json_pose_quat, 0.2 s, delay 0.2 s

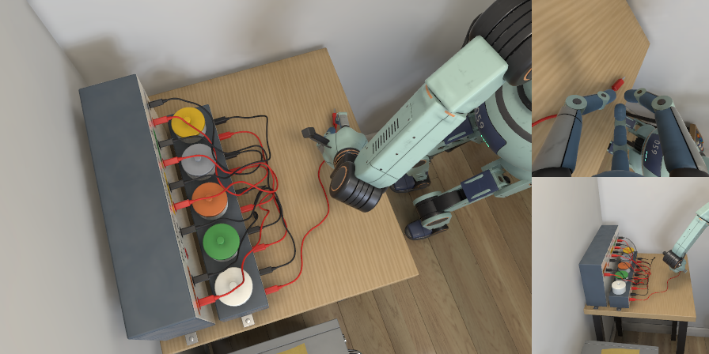R 425 -29 52, -17 -75 -65, -92 -13 38, 15, tips 0 -16 146, 13 8 146, -13 7 146. Camera 668 385 1026, -6 -33 -94, -97 22 -2
{"arm": {"position": [0.425, -0.029, 0.052], "rotation": [0.385, 0.731, -0.537, 0.169], "gripper": 0.015, "thumb": [0.000, -0.016, 0.146], "index": [0.013, 0.008, 0.146], "middle": [-0.013, 0.007, 0.146]}}

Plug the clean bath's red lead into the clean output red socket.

{"arm": {"position": [0.425, -0.033, 0.049], "rotation": [0.384, 0.732, -0.536, 0.170], "thumb": [0.000, -0.016, 0.147], "index": [0.014, 0.008, 0.146], "middle": [-0.014, 0.007, 0.146]}}
